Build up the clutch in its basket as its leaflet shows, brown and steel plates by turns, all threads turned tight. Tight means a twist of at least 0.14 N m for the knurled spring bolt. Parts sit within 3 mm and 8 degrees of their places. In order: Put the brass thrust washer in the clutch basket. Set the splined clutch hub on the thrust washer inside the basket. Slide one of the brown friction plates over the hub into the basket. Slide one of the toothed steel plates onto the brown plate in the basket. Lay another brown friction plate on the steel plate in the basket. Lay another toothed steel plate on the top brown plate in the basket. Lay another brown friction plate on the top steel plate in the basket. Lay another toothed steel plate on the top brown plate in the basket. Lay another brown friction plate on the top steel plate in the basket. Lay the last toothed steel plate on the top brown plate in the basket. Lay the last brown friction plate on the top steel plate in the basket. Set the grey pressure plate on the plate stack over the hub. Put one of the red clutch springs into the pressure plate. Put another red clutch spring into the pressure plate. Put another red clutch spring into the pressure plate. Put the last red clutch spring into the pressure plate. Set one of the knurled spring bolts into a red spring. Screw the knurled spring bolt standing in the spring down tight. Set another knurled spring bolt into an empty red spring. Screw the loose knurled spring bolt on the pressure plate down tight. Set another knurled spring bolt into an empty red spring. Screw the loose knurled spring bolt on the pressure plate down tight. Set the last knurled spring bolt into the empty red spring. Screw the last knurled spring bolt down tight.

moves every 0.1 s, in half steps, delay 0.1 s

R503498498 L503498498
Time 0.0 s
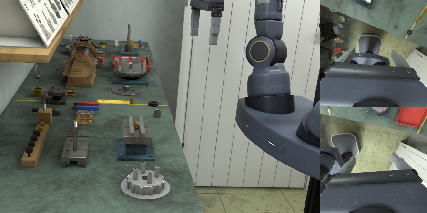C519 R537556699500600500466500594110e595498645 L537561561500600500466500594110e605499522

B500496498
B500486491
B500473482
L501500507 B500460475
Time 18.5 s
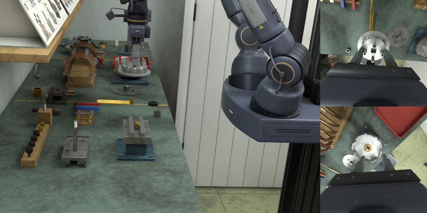C519 R486594698500600500564500577050e559511718 L489596624500600500490500600060e556512590

B500489500
B500476500
B500464500
B501453501
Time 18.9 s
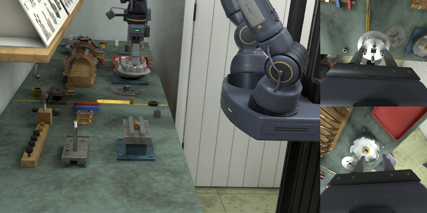C519 R486594704500600501564500577050e558511723 L488596629500600501490499600060e555512595

R501500504 B501446501
B501439501
B500437500
B501436500
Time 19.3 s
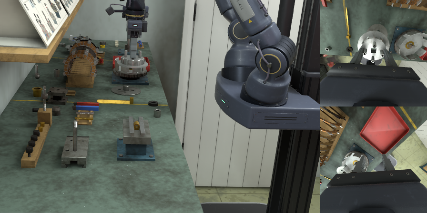C519 R483594729500600500564500577050e555511745 L485596654500600500490500599060e553512617

B501438501
B501442501
B500449500
R503496495500500500500 L503496495500500500500 B500458500
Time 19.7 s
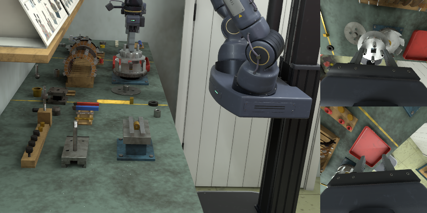C519 R479594755500600500564500577050e552511771 L482596680500600500490500599060e550512644

B500471500
B500482500
hold
hold
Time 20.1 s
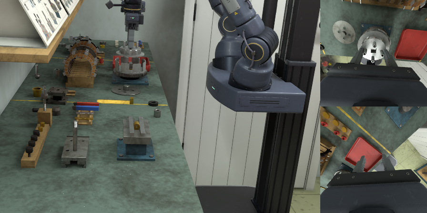C519 R478594766500600500564500577050e551511785 L481596691500600500490500599060e548512657

hold
hold
hold
hold
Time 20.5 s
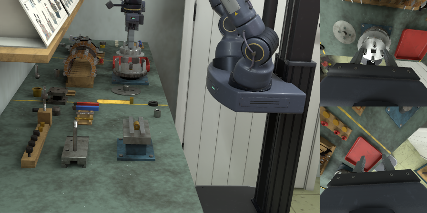C519 R478594765500600500564500577050e551511785 L481596691500600500490500599060e548512658

hold
L504508502
L505520509
L506526511
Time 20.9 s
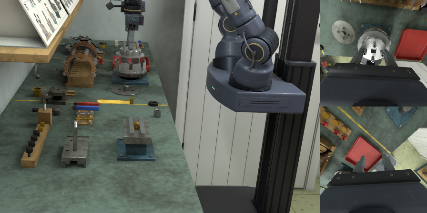C519 R478594765500600500564500577050e551511785 L481597691500600500490500599060e548512658

L505526506
L504524502
L503524498
L503524498
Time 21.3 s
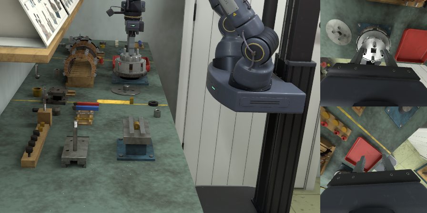C519 R478594765500600500564500577050e551511785 L482604693500600500490500599060e546513660

L502524499
L502522499
L503520498
L503510498
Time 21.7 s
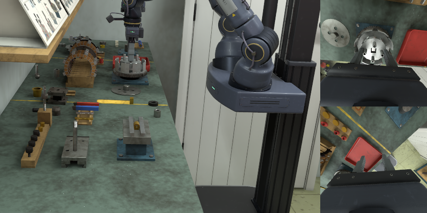C519 R478594765500600500564500577050e551511785 L482610693500600500490500599060e544515660

hold
hold
L502500499500502500510
hold
L502500499500500500500
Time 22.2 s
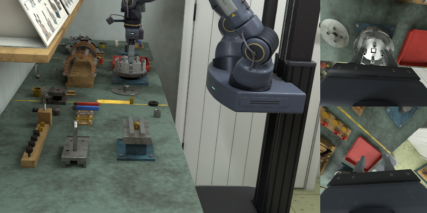C519 R478594765500600500564500577050e551511785 L482611693500600500490500600060e544516660

hold
hold
L503498498
L503488498
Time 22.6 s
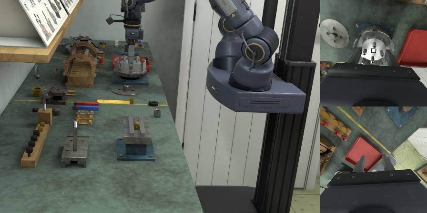C519 R478594765500600500564500577050e551511785 L482611693500600500490500600070e543516661

L503470498
L492452506499500508500
L472444522499500521500
L453450537497500535500
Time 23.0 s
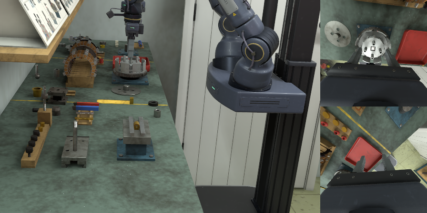C519 R478594765500600500564500577050e551511785 L480604694496600500490500600070e546514660

L439468546495500545500
L436482551496500549500
L431490555497500551500
L430492556494502551500
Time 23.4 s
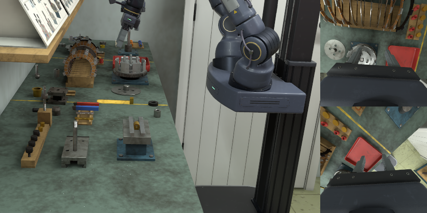C519 R478594765500600500564500577050e551511785 L468598703468595497490500600070e550512668

L430490556494502551500
L439488552496502547500
L454486539499500537500
L472490522499500521500
